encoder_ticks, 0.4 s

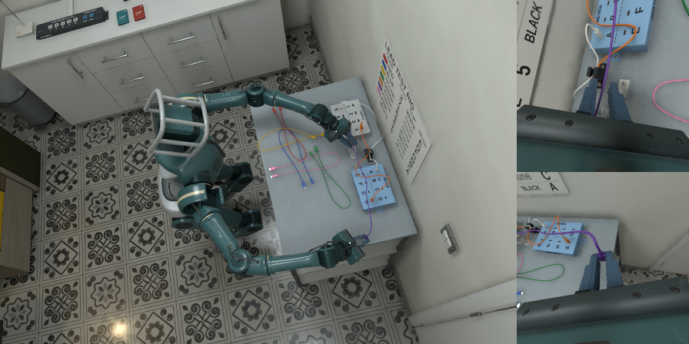R joints 118 67 -112 62 -57 55 -32, 617 -504 199, 71 27 -65, 34 -94 -1, 11. L joints 83 2 -73 46 -105 48 -60, 708 -70 88, 55 -52 -66, -77 0 -64, 18. Torso joints 252. Base. Camera 402 -819 1699, -6 41 -91, 97 -20 -16
3392,2809,773,2752,1394,2672,1680,11,2991,2075,1217,2575,853,2595,1363,18,252,0,0,2048

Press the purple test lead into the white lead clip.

3392,2809,773,2752,1395,2672,1680,0,2993,2069,1215,2565,852,2597,1359,0,252,0,0,2048
